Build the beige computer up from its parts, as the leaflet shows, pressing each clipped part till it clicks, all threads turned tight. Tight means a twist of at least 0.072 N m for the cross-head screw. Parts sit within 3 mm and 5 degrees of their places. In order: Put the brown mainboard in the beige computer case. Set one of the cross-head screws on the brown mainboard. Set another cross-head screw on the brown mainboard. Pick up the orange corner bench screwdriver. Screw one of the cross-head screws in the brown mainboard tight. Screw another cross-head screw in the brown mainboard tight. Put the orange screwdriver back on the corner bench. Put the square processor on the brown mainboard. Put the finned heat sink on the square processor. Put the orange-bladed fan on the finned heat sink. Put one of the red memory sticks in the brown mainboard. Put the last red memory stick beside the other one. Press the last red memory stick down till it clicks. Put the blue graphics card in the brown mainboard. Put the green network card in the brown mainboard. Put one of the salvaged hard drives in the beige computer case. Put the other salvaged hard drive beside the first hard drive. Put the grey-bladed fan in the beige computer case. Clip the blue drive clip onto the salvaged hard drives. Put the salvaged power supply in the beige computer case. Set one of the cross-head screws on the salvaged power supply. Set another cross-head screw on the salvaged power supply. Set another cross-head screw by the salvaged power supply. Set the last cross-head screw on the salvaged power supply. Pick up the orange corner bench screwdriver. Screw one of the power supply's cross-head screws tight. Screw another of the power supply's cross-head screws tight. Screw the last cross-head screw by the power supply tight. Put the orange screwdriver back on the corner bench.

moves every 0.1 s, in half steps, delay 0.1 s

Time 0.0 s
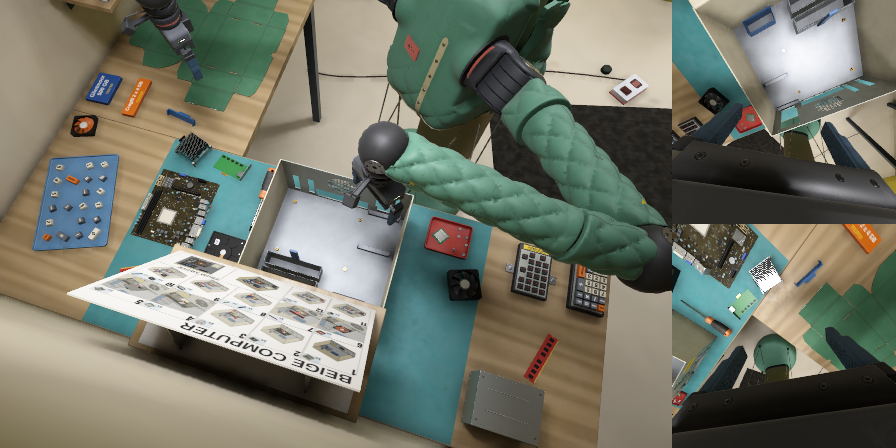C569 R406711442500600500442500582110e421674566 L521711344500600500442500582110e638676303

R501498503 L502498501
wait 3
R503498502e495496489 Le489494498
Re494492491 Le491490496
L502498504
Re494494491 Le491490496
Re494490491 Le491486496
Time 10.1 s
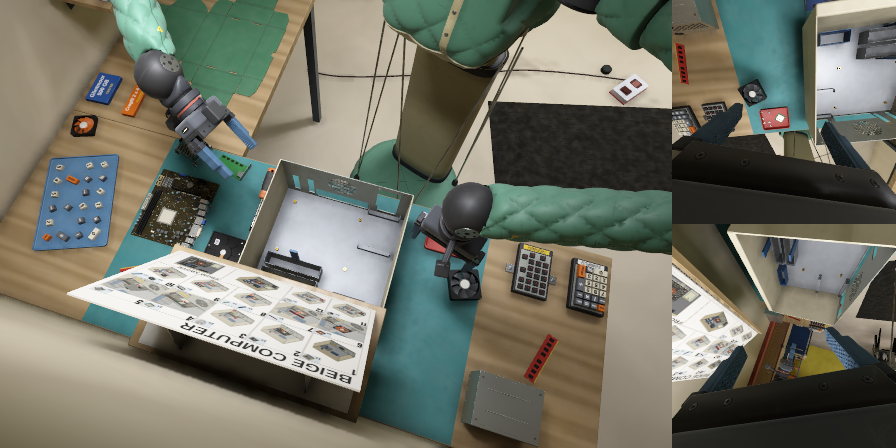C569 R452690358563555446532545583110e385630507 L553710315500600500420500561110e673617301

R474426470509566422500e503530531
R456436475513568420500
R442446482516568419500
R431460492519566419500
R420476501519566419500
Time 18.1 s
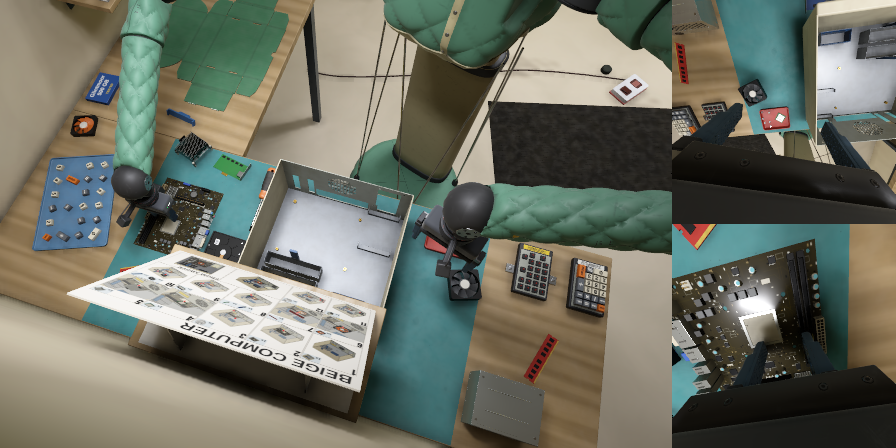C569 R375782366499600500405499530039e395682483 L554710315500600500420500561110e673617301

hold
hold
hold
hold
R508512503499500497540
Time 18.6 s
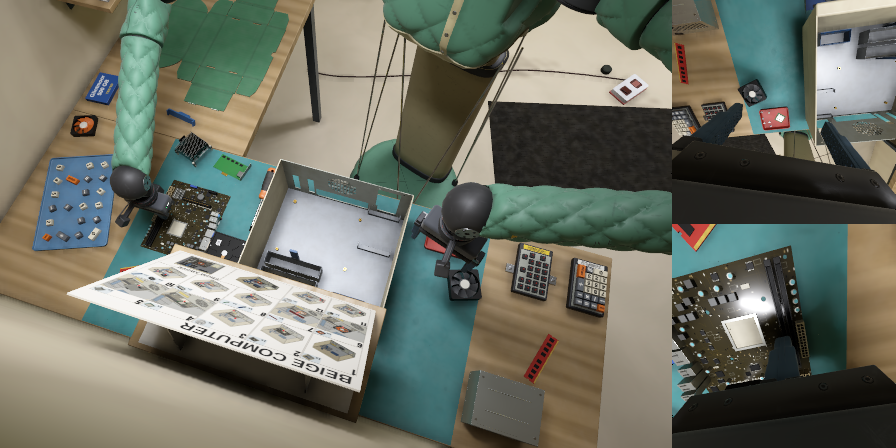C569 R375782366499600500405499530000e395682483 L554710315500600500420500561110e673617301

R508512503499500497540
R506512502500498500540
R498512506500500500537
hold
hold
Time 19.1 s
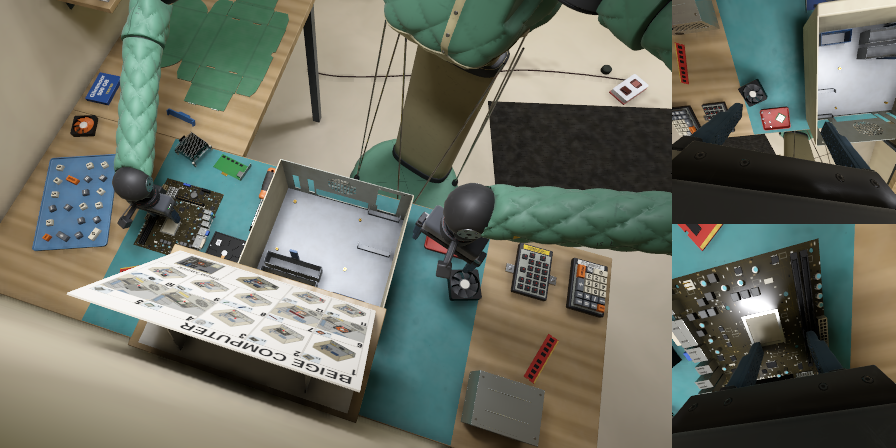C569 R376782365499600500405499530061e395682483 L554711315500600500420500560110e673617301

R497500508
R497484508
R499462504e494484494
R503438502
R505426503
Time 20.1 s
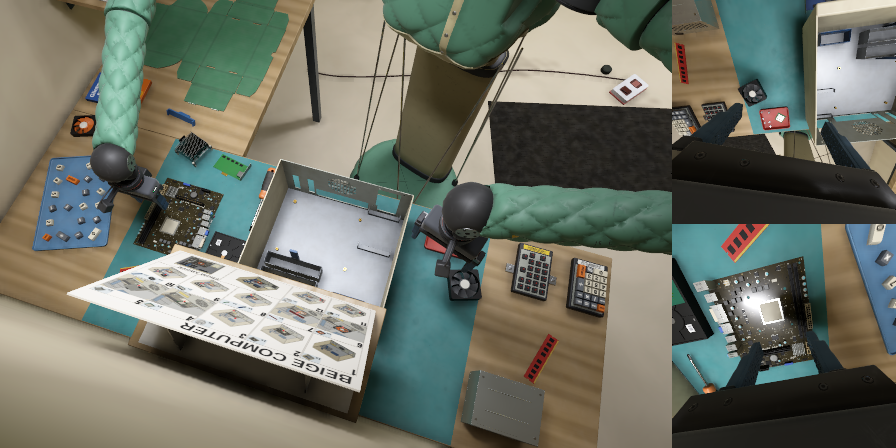C569 R376757366500600500405500530062e391672489 L554710315500600500420500561110e674617301

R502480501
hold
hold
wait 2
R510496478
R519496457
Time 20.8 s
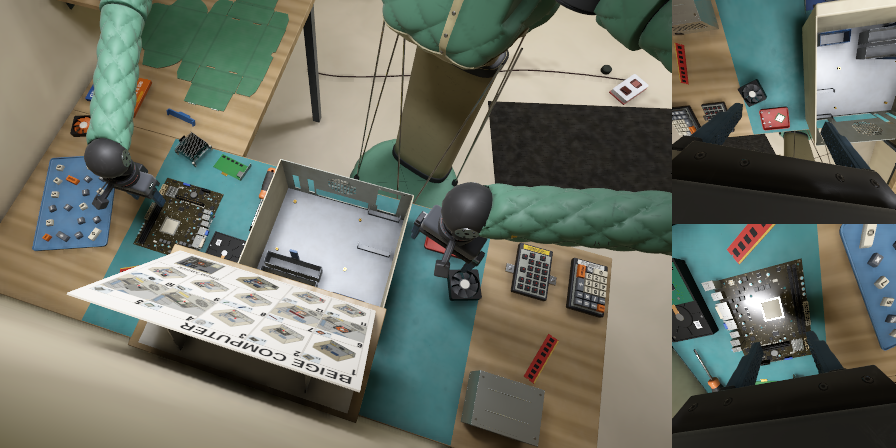C569 R376754366500600500405500530062e390669490 L553710315500600500420500561110e674617301

R519496457
R510498478
R506496492
hold
hold
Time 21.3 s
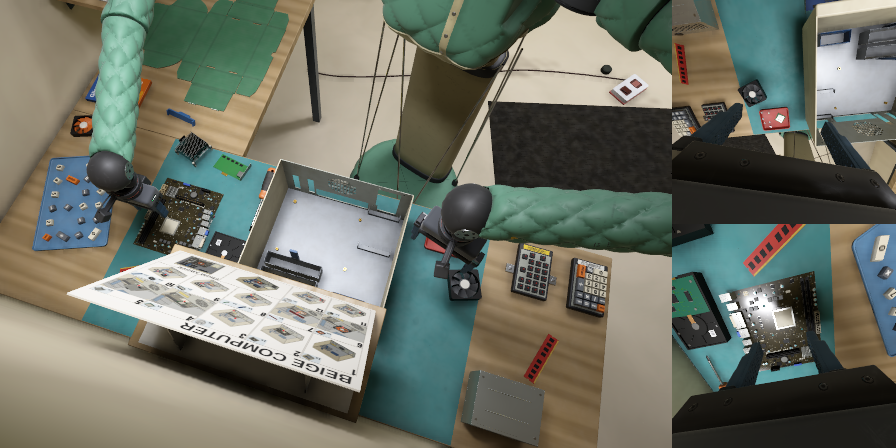C569 R379754358500600500405500530062e391671482 L553711315500600500420500561110e673617301

hold
R501534503500502500500
R500572500e516534470
R502594501e519542465
R500586500e520540467
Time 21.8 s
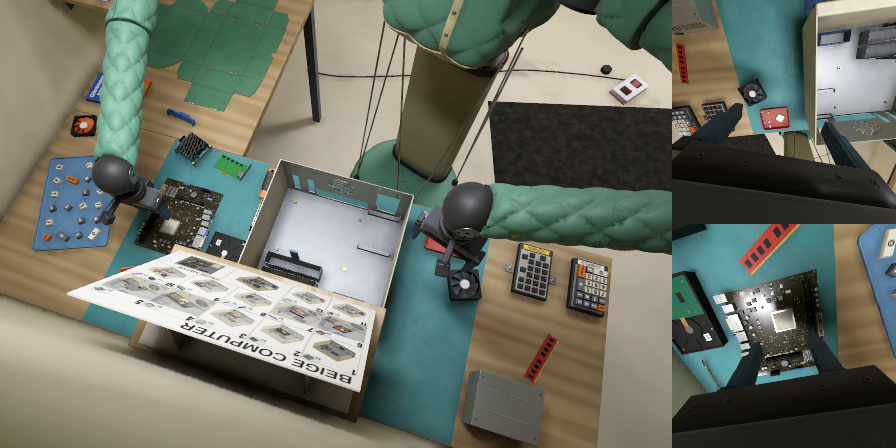C569 R379761358500600500405500531062e392674481 L554710316500600500420500561110e674617301

R502582504
R501566503
R502552504
R501534503
R501514503
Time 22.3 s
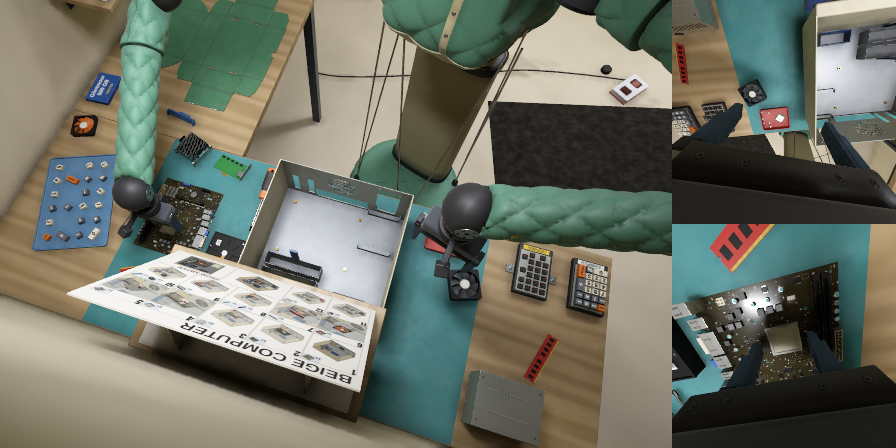C569 R379781358500600500405500531062e396683477 L553710315500600500420500561110e674617301

hold
hold
R501498503500502500460
R501498503500502500460
R501498503500500500460
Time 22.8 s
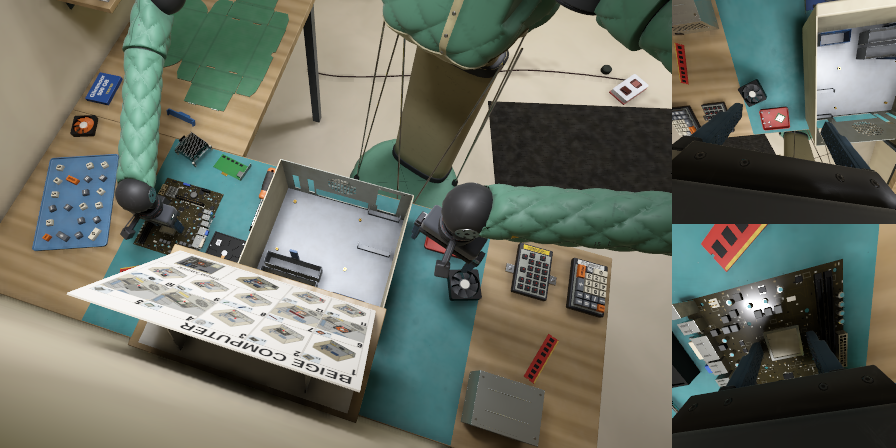C569 R379784358500600500405500531060e397684477 L554710315500600500420500561110e674617301

R501496503500500500490
R501496503500500500490
R502496501500500500490
hold
hold
R499496502
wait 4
R503468502
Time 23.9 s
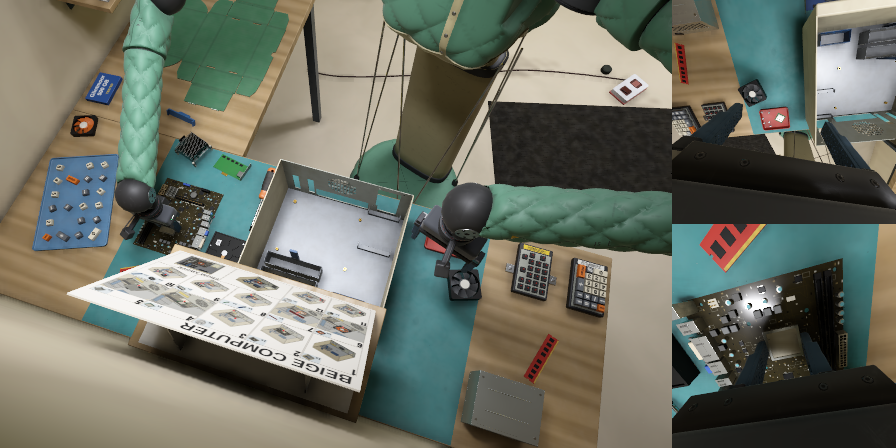C569 R379784358500600501405500531046e397684476 L553710315500600500420500561110e674617301

R511438502497498501500e491478499
R537412499e487468501
R564402498e488470499
R584400494e491476492
R585402492e493478488
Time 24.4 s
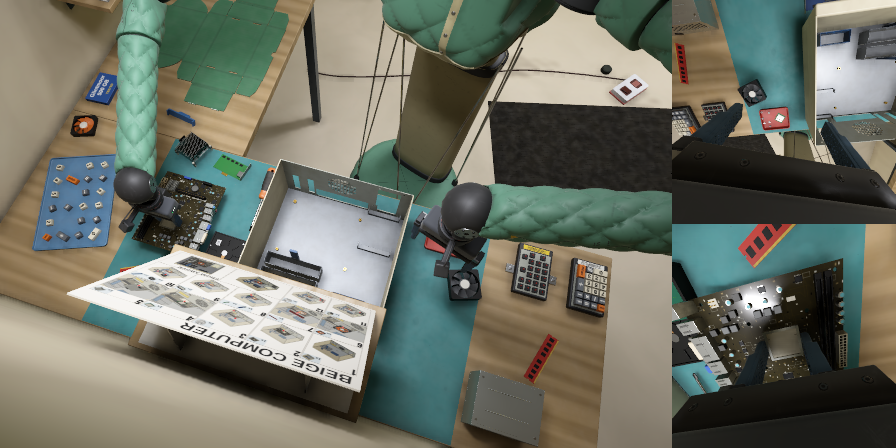C569 R386769358499600499405499531046e393677480 L553710316500600500420500561110e674617301

R589402490e495478482
R588406492e497480476
R595412492501492498500e497480472
R599424492501482498500
R612438491501468498500
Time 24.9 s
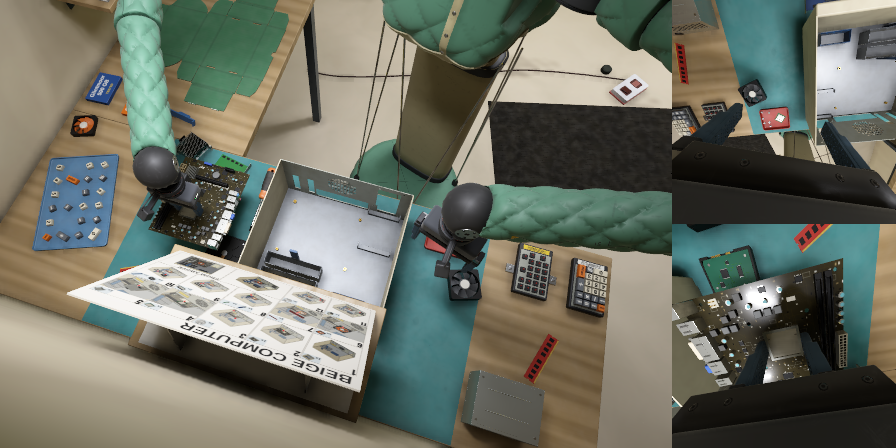C569 R409746355499600499404499529046e391670480 L554711315500600500420500561110e674617301

R619454491501454498500
R623474489501440498500
R624486488501432498500e514504432
R625494490501430498500e518504427
R622496491501430498500e521506427
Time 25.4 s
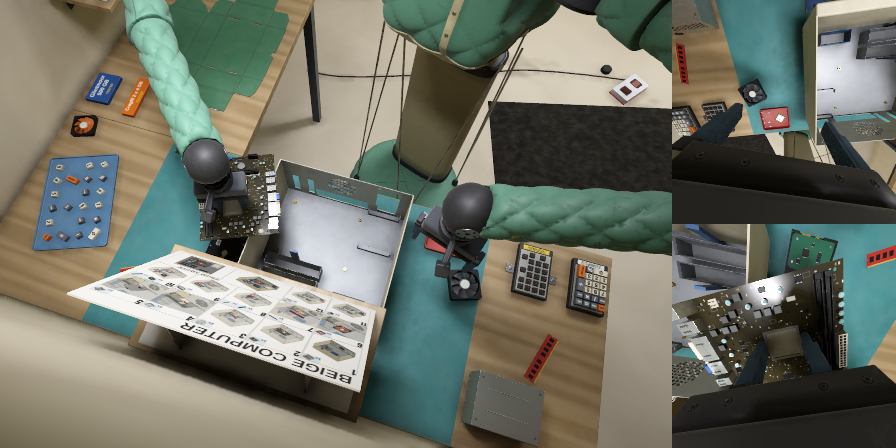C569 R440736352499600499401499483046e393669470 L554710315500600500420500561110e674617301

R624496492501428498500e526510423
R621494493502428501500e529508418
R625496493502428501500e532506413
R621498493501430498500e535504413
R618508493502432497500e538508415
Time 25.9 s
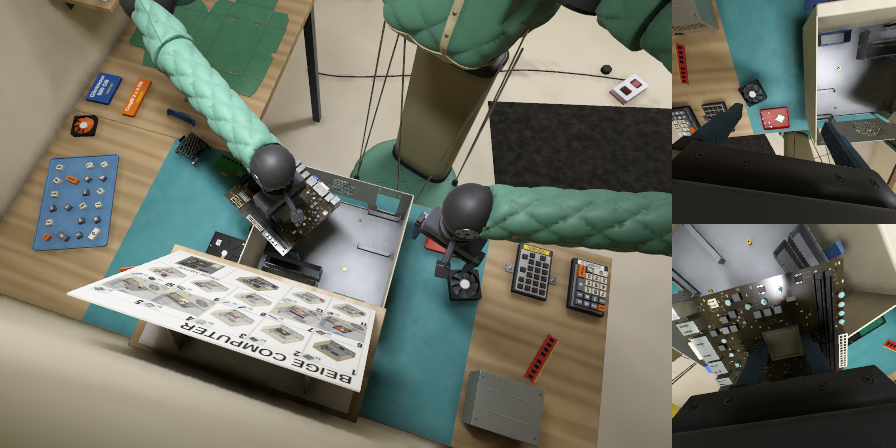C569 R472736349499600499432499426046e398670451 L554711315500600500420500561110e673617301

R603518495501440498500
R564538498500462500500
R525558502502486501500
R502568504
R498570506
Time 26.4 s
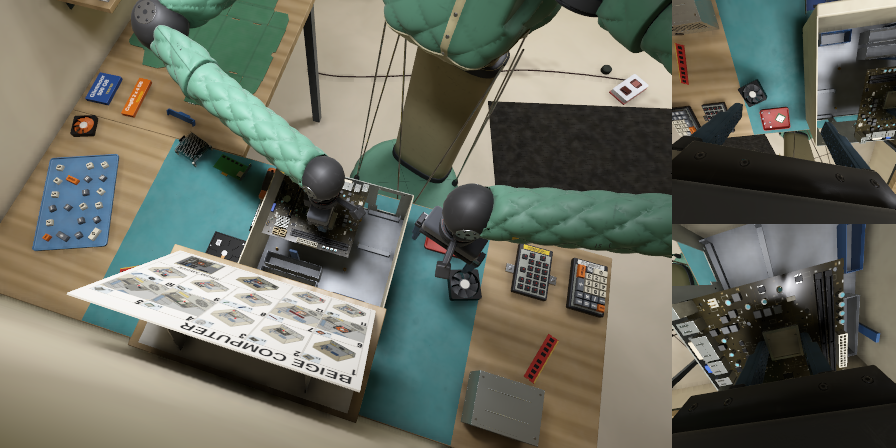C569 R494745347500600500470500405046e406675437 L554711315500600500420500561110e673617301

R498568503
R501566503
R501562503e516528494
R501554503e516526494
R501534503e512516493
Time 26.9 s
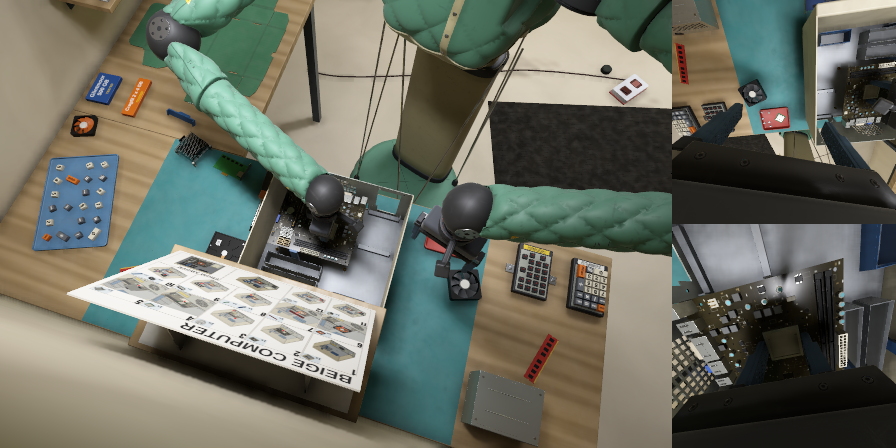C569 R493765347500600500470500405046e410684438 L554710315500600500420500561110e673617301

R499518504
R498504503
hold
hold
hold
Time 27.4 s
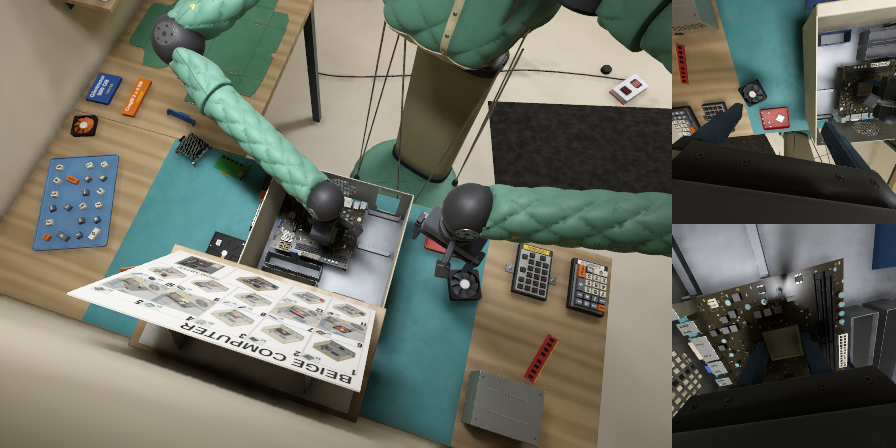C569 R493770347500600500469500405046e411686438 L554711315500600500420500561110e673617301

hold
hold
R499494504
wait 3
R498516506501498503500
R497538508502498504500
R499546509
R497536505
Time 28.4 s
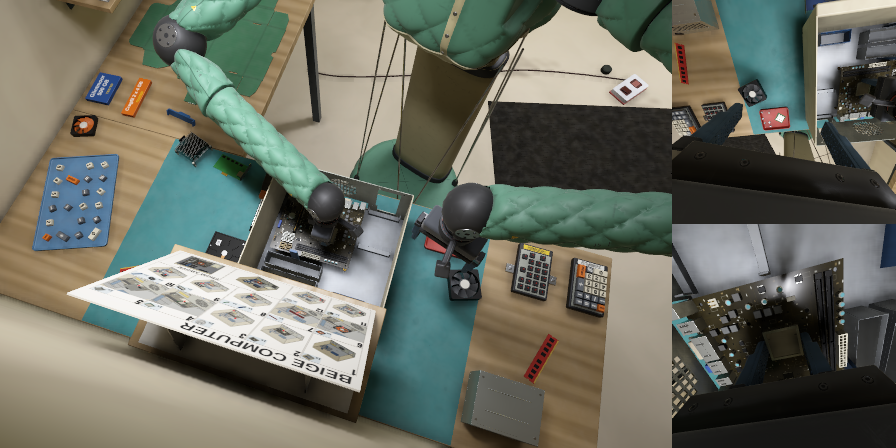C569 R493775348499600500471500404046e412688438 L554711315500600500420500561110e673617301

R499524504
R499514504
R499504504501500503500
hold
hold
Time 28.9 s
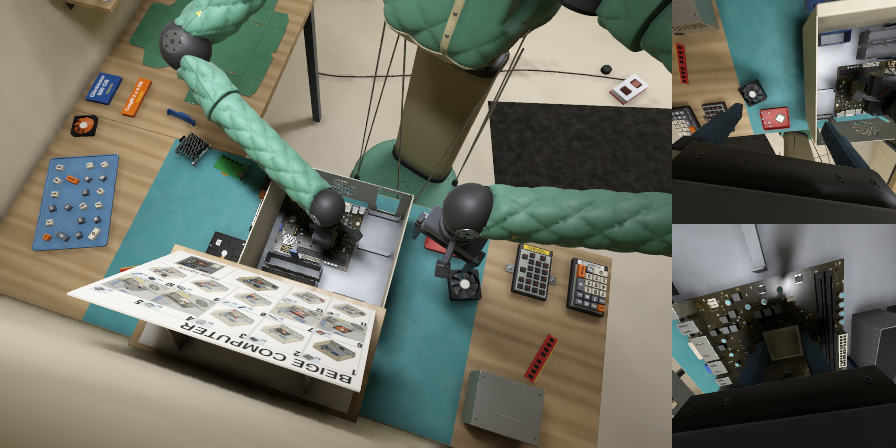C569 R493781348498600501470500405046e413691439 L554710315500600500420500561110e673617301

R499502504500500500511
hold
hold
hold
R499500502 L502504504503498499460
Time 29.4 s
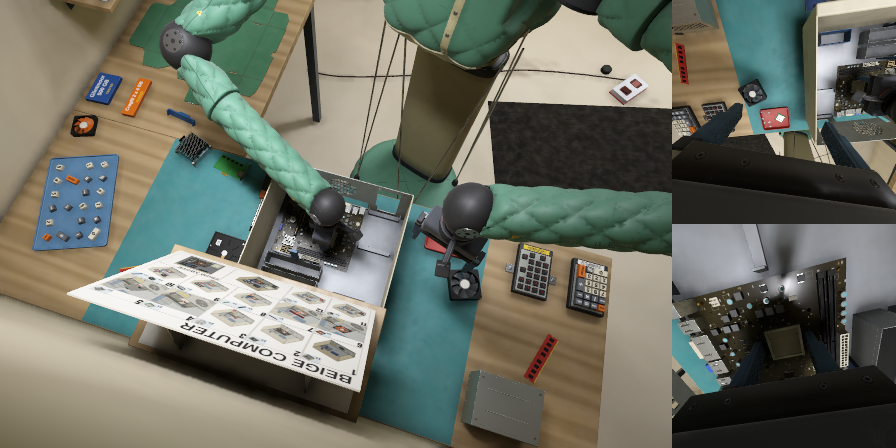C569 R493781348498600501470500405057e413691439 L554710315500600500420500561110e673617301

R499484502 L517540514515494496460
R499466502 L532578524528488487460
R502464501 L540598530535486485460e479542488
R501478503e500488490 L540598530533486484460e474538485
L540598530534486482466e470542484
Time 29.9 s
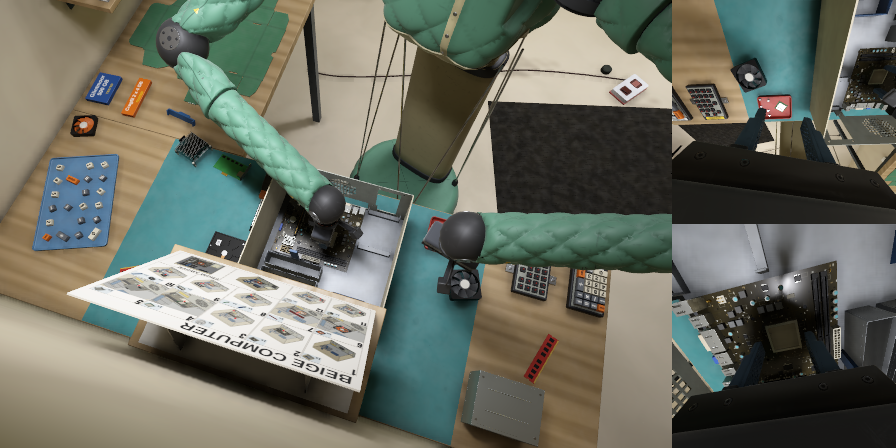C569 R493776348498600501470500405057e412689438 L560727320508598520415495553039e672623300

L540600530534486482500e464544483
R499498504 L540600530534486482500
L539596529532486481500
L540598527532486481500
L538594526531486482500e456560487
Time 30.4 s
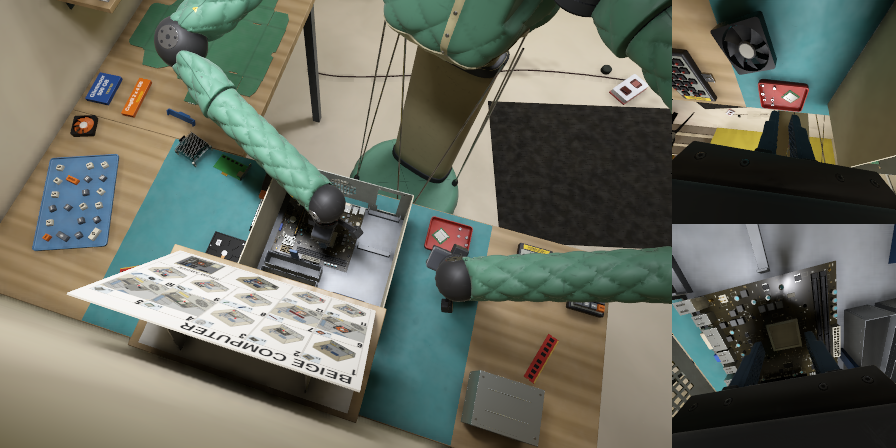C569 R493776348498600501470500405057e412688438 L571754326519584551409496541015e666635297

L535588526530486484500e455558489
L529576522526488486500
L520552516518492491500
L512526511509496494500e489542502
L506508506e496526502
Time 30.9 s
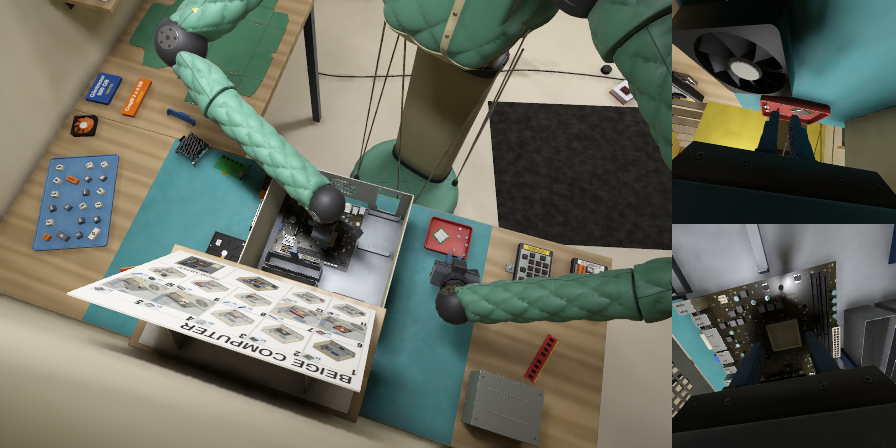C569 R493776348498600501470500405057e412688438 L578774331522568570405499531015e658649296

Le491512499
hold
L499496502500500500500
hold
L501498503
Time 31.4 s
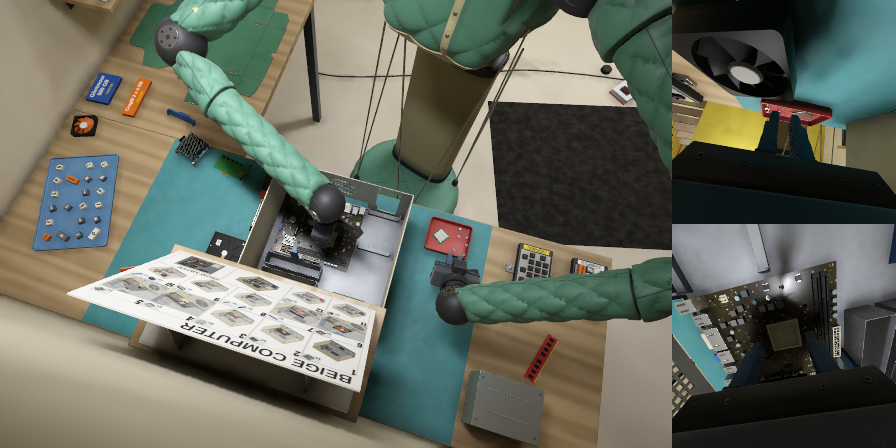C569 R493776348498600501470500405057e412688438 L579774331523567571405500530015e659651296

L501496506
hold
hold
hold
L506500523e502518504
L512502542e517530511
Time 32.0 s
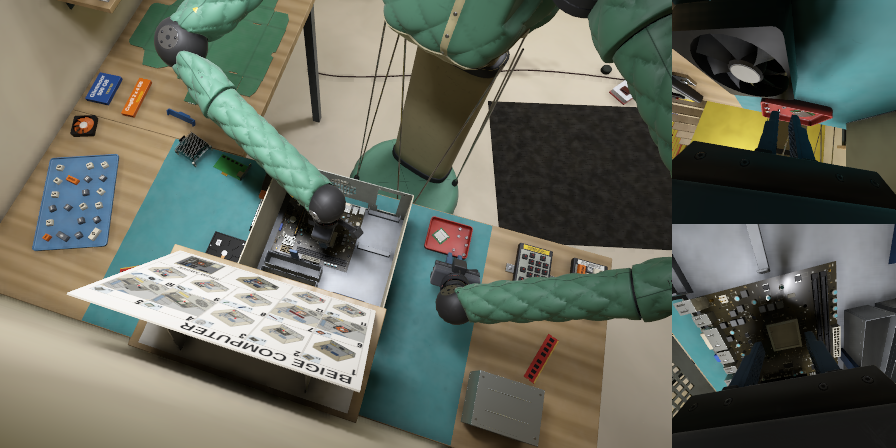C569 R493776348498600501470500405057e412688438 L579774332523567571405500530015e659651296

L516508547
L513510538
L506514523
L500518510
L496516502
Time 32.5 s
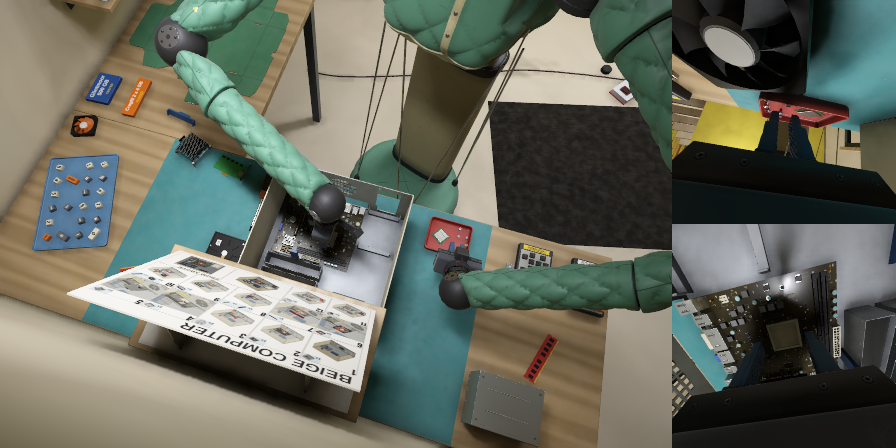C569 R493776348498600501470500405057e412688438 L582777340523567571405500531015e663655298

L499510502
hold
hold
hold
hold
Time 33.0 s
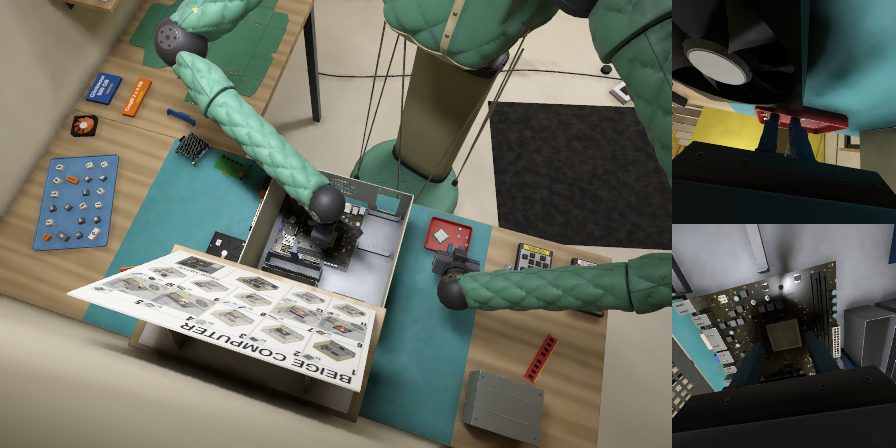C569 R493776348498600501470500405057e412688438 L582780340523567571405500530015e662657298

L499498502500500500485
hold
hold
hold
hold
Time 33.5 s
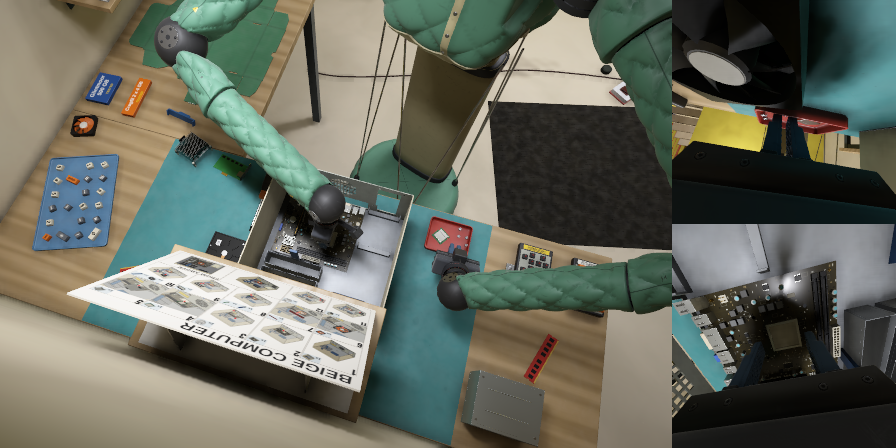C569 R493776348498600501470500405057e412688438 L581780340523567571405500530008e662657298

hold
R469460510 L497466505500498500500
R436422517 L488432507500496500500
R419404520 L467408514497492501500e511466498
R419406523 L448396520496486499500e503462495
R419406523 L437390522496484499500e497462493
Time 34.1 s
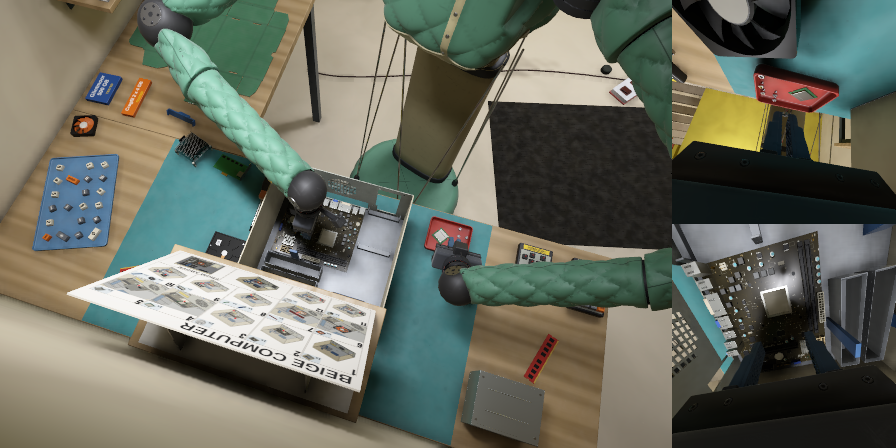C569 R480761351498600501470500405057e405680445 L577766342519568571403500526008e666652299

R422408519 L438394521497484501500e494466494
R419412520 L432398522499480502500e486472493
R414416519 L423406525500476500500
R402438523 L405424530500472500500
R392460528e475464562 L389446536499466502500
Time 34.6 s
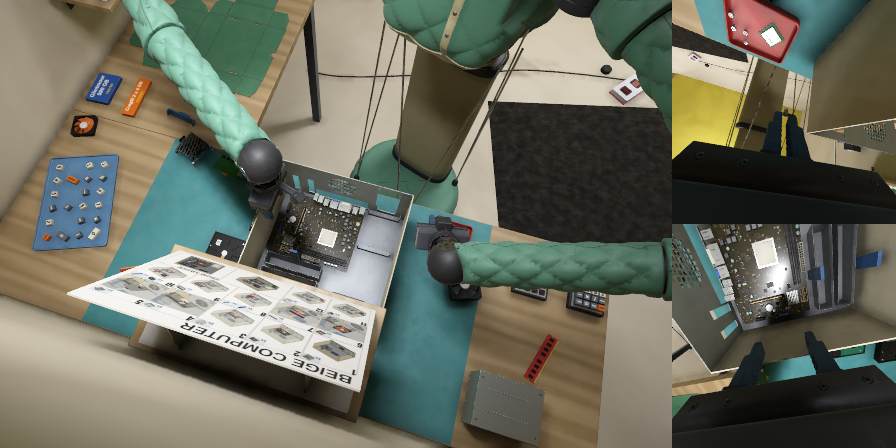C569 R459738356498600501470500405057e394665460 L558740347506570571400501508008e666642298

R392482528e480474559 L378478538499460502500e428508478
R406496525e489486545 L377504540499458502500e419518477
R433500517e494494527 L373520537501458503500e411528478
R464500510 L377526535501458503500e409534482
R487498505 L378534533501458503500e400534483
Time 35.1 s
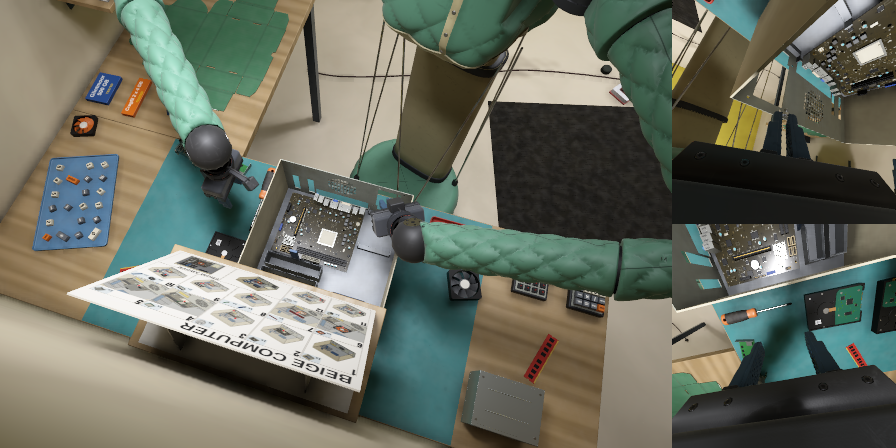C569 R435736361498600501470500405057e389658475 L526738357481570569404500473008e650644293

L384540532501462503500e394530486
L385550534501466503500e386536490
L391556532501472503500e384540496
L395566533501478503500
L399574531501482503500
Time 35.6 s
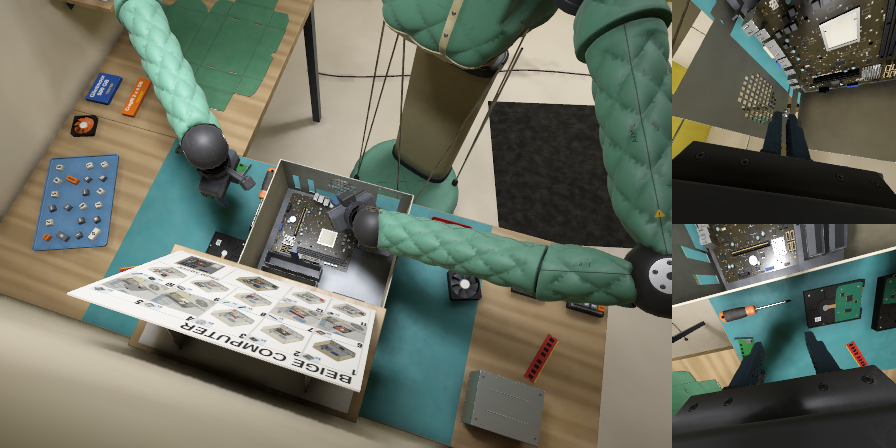C569 R434736362498600501470500405057e388658477 L496751365461569562415500447008e623651289

L402576530501484503500
L412574527502484501500e401564522
L439568519501488503500e429562522
L472560510e465560520
L495542504499498502500
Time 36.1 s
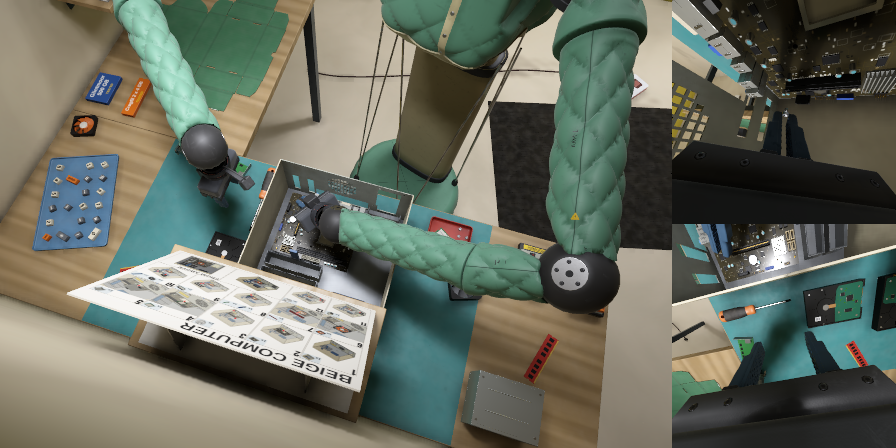C569 R434736362498600501470500405057e388658477 L474769371453567558423500437008e598664293

L501524503
L502508501
hold
hold
hold
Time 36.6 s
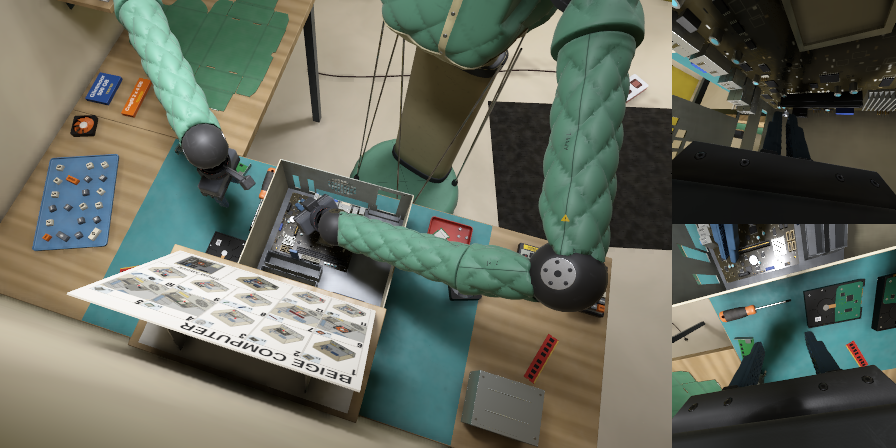C569 R434736362498600501470500405057e388658477 L474774371453567557423500436008e596669294

hold
hold
R506496499
R507496497 L504496501
hold
hold
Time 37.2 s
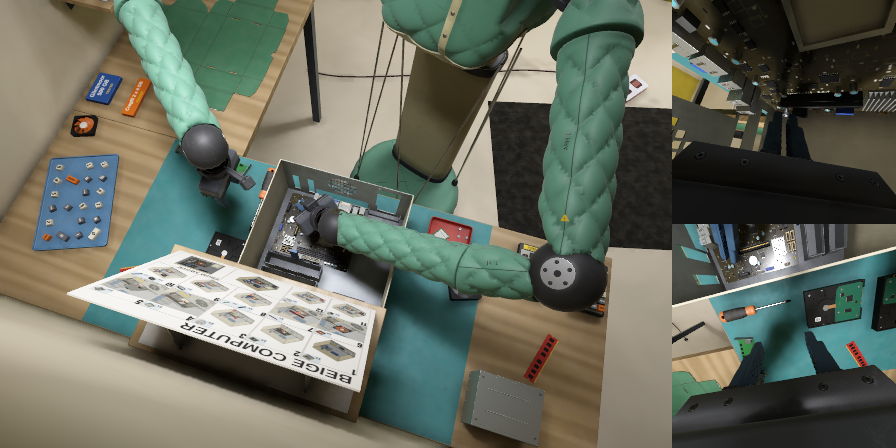C569 R434736361498600501470500405057e389658476 L474774371453567557423500436008e596669294

hold
L492498516
L481500531
L474500538
L476502535
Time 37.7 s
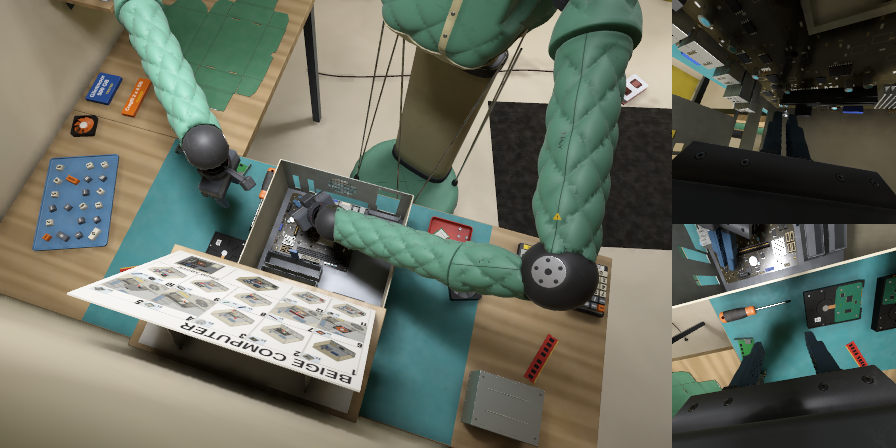C569 R434736361498600501470500405057e389658476 L471775375453567557423500437008e592668295

L485508522
L495516511
L503516502
L504512501
hold
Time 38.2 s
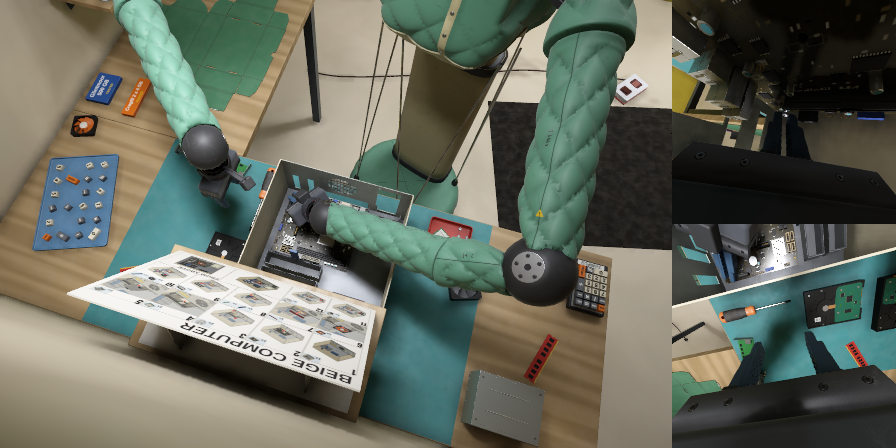C569 R434736361498600501470500405057e389658476 L468778379453567557423500437008e586670297

hold
L503500502
hold
hold
hold
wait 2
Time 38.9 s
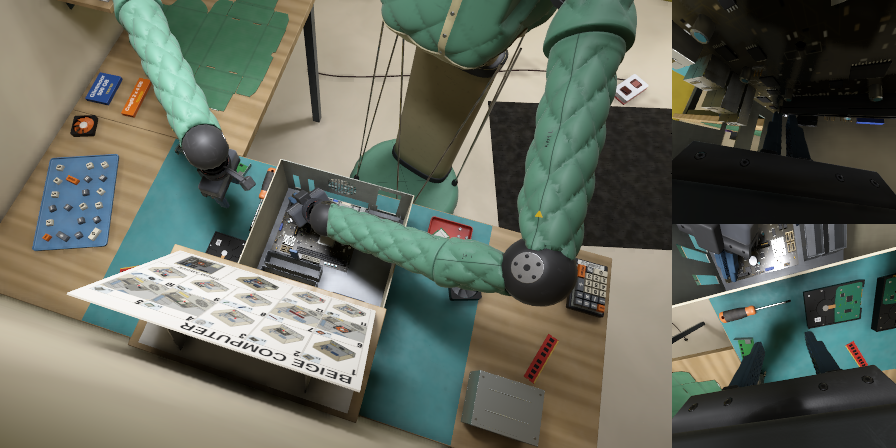C569 R434736361498600501470500405057e389658476 L468779378453567557423500436008e586671297

hold
hold
L503498502500500500510
L503498502500500500505
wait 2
L500496500
hold
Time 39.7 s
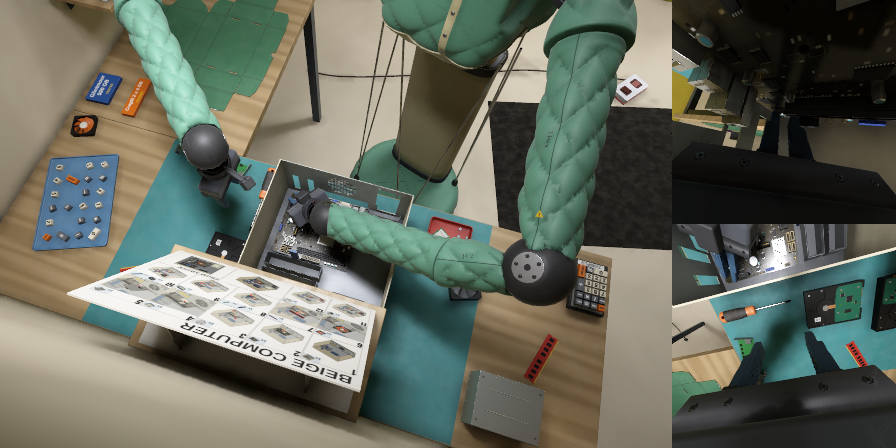C569 R434736361498600501470500405057e389658476 L468779379453567557423500436013e587672297

R532496507496488499460 L507486497
R578496517487466501460 L514468490
R616496525482450502460 L531448475e539476485
R626496528480446501475 L552434458
R628496529480444501500 L566426446
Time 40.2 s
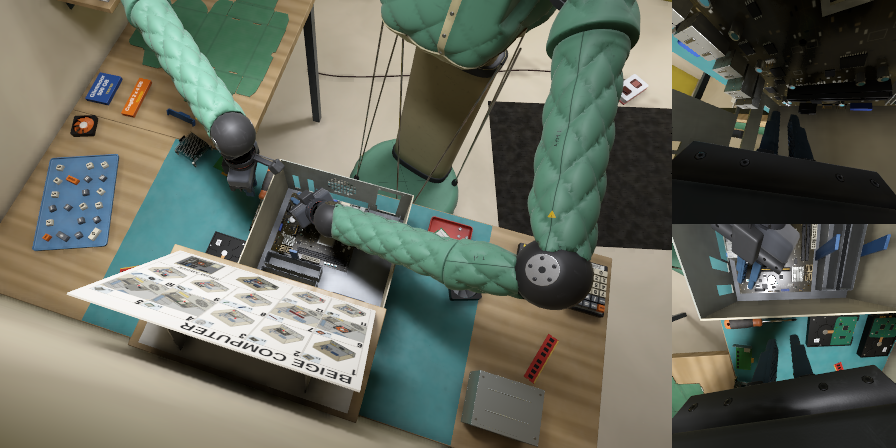C569 R451735365498600491495491401017e389659477 L472772375453567557423500436013e590667295

R630498530480444501500e506518485 L573428443
R628496529481444499500e507516478 L571426442
R626496528479444498500e510520475 L571426445
R625500529478444500500e514526468 L565428447
R625504529479444503500e515530460 L560436454
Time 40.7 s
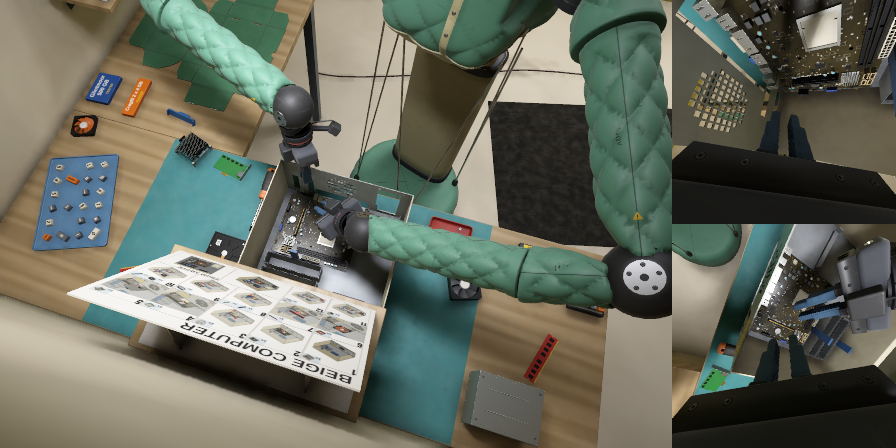C569 R484735372507596474544473414015e390663474 L491753359452567557423500436013e617655290

R626510528477442506500e521534451 L547448462
R625520522473442508500e526538443 L530466477
R620532519471442511500e532548442 L513484492
R617542516468440515500 L504494501
R618548512466440518500
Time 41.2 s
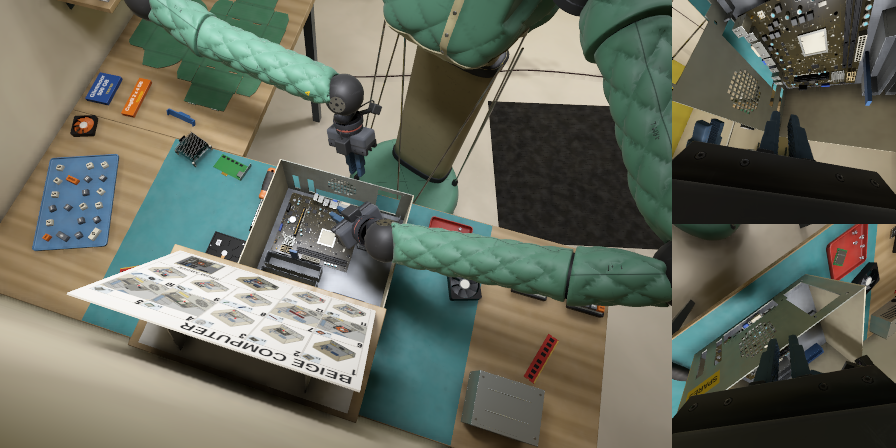C569 R516741377517589458582464457015e396674460 L499744352453567557423500436013e633649290

R614554507463442519500
R612554499466446518500
R610554490469452518500
R611554479469458518500
R607554466472462517500
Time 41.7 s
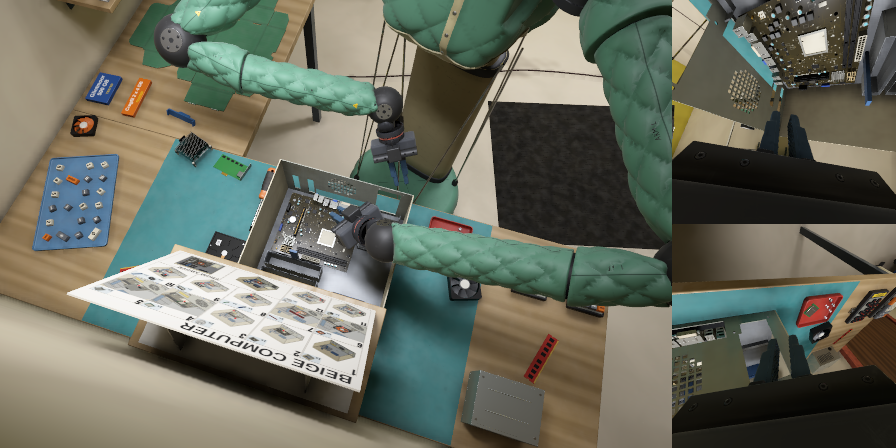C569 R546755376527578444596475512015e411690441 L499744352453567557423500436013e634649290

R602552456475468515500
R599552446478474514500
R594548447479476513500
R587542450481478514500
R564532463486484510500
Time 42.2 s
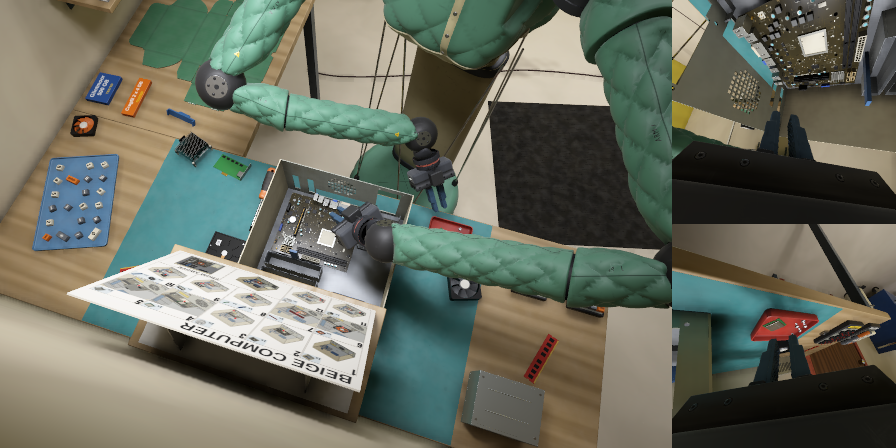C569 R573770363533569436591494540015e433701419 L499744352453567557423500436013e633649290

R542520478489490505500
R518508491
hold
R498498503500500500500
hold
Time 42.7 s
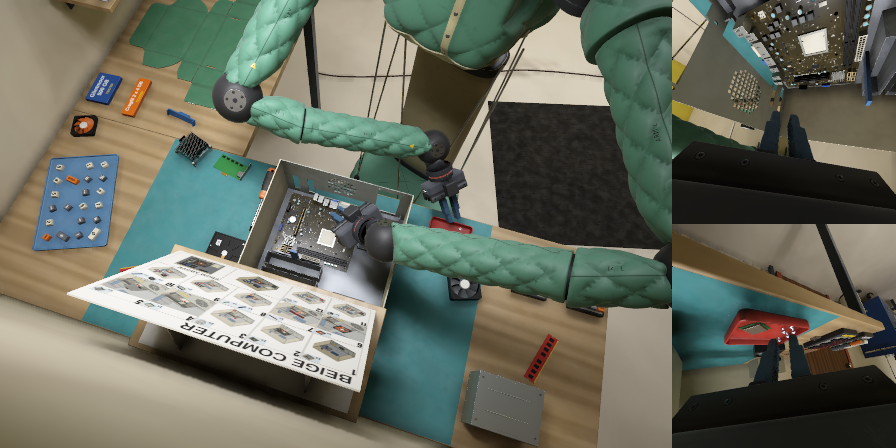C569 R581774358535567434589500546015e443704412 L499744352453567557423500436013e633649290

hold
hold
hold
R497498505 L497498505
hold
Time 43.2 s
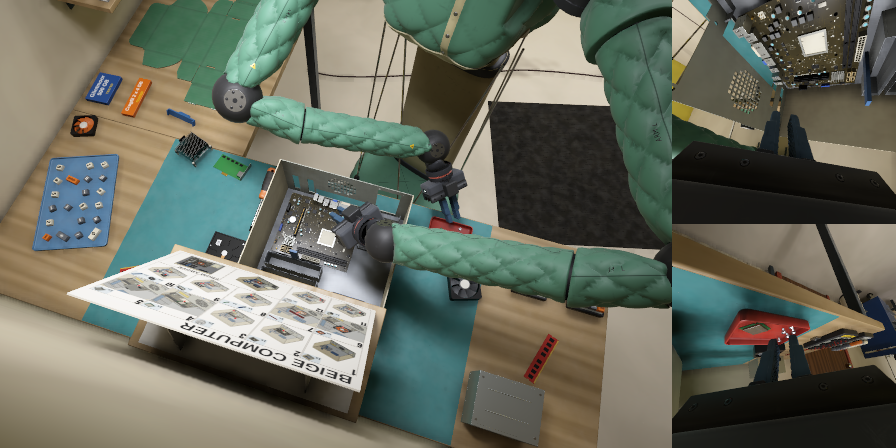C569 R581774358535567434589500546015e443704412 L499744352453567557423500436013e633649290

hold
hold
hold
R511500481
R521504461
R528506451
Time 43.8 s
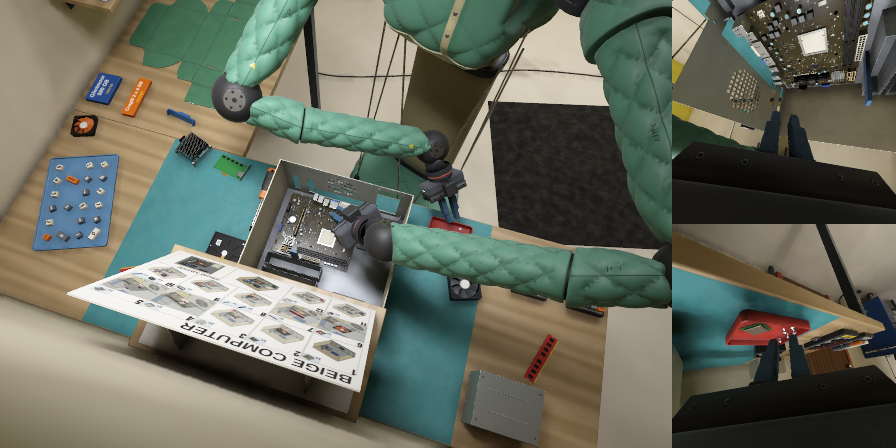C569 R581774357535567434589500546015e443704412 L499744352453567557423500436013e633649290

R525508452
R515514471
R506520492
R499518504
R498512503
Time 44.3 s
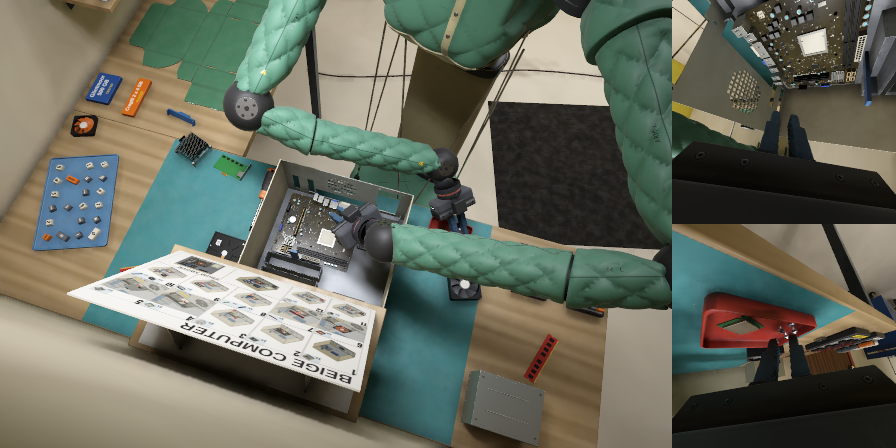C569 R586778347535567434589500546015e450704407 L499744352453567557423500436013e632649290

R499504502
hold
hold
R501498503
R501498503500500500485
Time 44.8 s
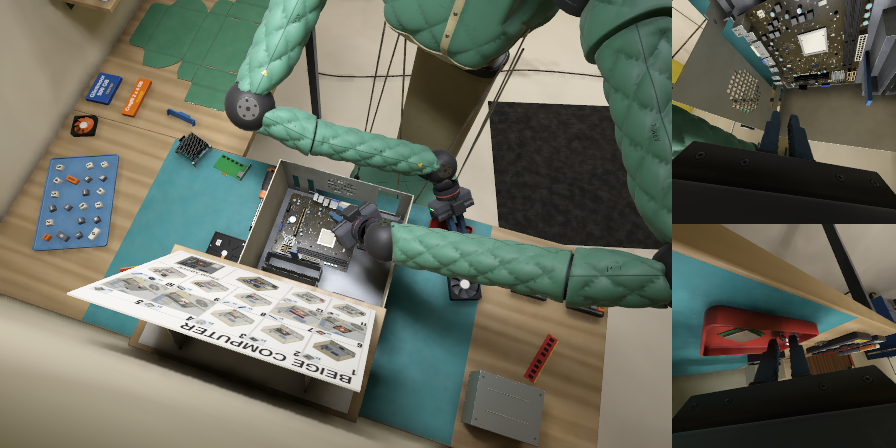C569 R586780347535567434589500546015e450705407 L499744352453567557423500436013e633649290

hold
hold
hold
hold
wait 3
R496466502 L514466476486512495500
